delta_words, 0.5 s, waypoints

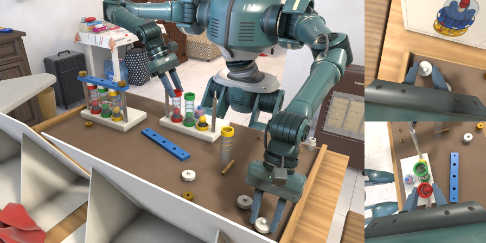R -22 380 903, 42 86 -29, -55 -1 -83, 36. L 175 490 447, -19 94 -29, -83 0 55, 34. Base. Camera 526, 0 48 88, 100 0 0

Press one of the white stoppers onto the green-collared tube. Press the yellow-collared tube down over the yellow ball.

R up 19 away 1 tipaway 1 cw 1 tipleft 2 open 7 L left 5 up 19 away 7 close 34 B500500500
